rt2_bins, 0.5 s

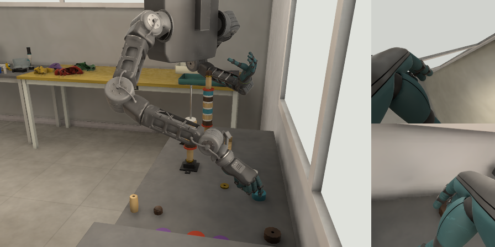R 561 -222 118, -2 39 -92, 100 6 0, 44, tips 15 6 125, 15 88 125, 6 44 74, -10 40 66. L 204 150 492, -18 -76 63, -96 -2 -29, 96, tips 15 12 123, 21 -106 124, 4 -106 125, -13 -107 122. Base. Camera 1085 -1022 695, -68 65 -34, 69 73 1

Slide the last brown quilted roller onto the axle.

0 167 109 110 129 129 60 137 128 128 128 128 128 128 128 128 128 128 128 128 128 128 128 128 128 128 0 128 128 128 128 128 128 128 128 128 128 128 128 128 128 128
